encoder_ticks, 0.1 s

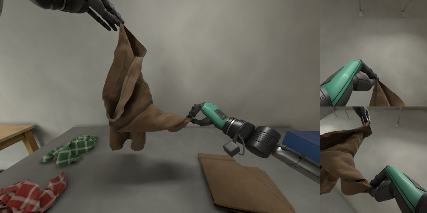R joints 51 62 -33 122 35 -17 40, 586 -125 305, 70 50 -51, 41 29 86, 0, tips 15 36 124, 22 50 125, 5 49 126, -12 47 122, -28 88 110. L joints 106 39 -36 92 57 -60 49, 591 133 637, 65 -60 -46, -63 -10 -77, 0, tips 13 -45 124, 22 -49 125, 8 -52 126, -12 -47 122, -28 -49 109. Torso joints 198. Base. Head 0 8. Camera 179 0 488, 95 0 -32, 0 -100 0
2624,2753,1669,3433,2443,1857,2500,0,15,36,124,22,50,125,5,49,126,-12,47,122,-28,88,110,3258,2486,1643,3093,2700,1371,2605,0,13,-45,124,22,-49,125,8,-52,126,-12,-47,122,-28,-49,109,198,0,0,2048,2049,2138

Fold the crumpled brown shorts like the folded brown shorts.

2591,2687,1680,3441,2379,1823,2499,0,19,69,108,19,32,117,5,42,121,-13,51,122,-28,87,110,3260,2486,1644,3094,2700,1370,2606,0,20,-81,103,18,-26,113,5,-39,119,-12,-47,122,-28,-49,109,198,0,0,2048,2049,2139
